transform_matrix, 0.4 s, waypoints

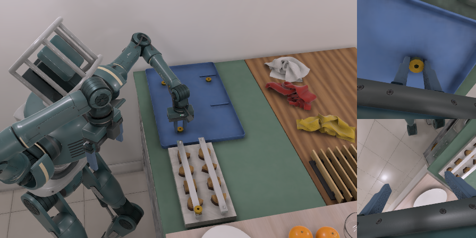R 325 -136 443, 0 0 -100, 0 100 0, 110. L 266 424 19, 0 0 -100, -75 -66 1, 27. Base. Camera 837 -689 1239, -34 65 -68, 88 47 0
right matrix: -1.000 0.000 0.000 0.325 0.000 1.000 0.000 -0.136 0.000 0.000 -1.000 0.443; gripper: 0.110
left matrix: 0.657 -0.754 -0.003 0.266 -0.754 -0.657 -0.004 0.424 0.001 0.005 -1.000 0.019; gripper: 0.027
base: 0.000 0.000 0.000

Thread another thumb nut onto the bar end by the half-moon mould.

left matrix: 0.660 -0.751 -0.002 0.266 -0.751 -0.660 -0.003 0.424 0.001 0.003 -1.000 0.033; gripper: 0.018
